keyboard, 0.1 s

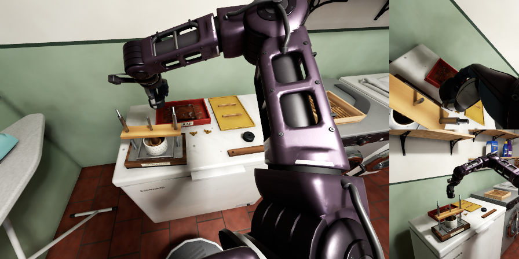R -138 304 427, 1 100 0, -4 0 100, 47, tips 13 11 105, 18 70 105, 3 70 106, -10 63 102, -23 65 92. Base. Head -30 46. Camera 571, 0 73 69, 100 0 0

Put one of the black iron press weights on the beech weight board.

> a7 f3 s8 x15
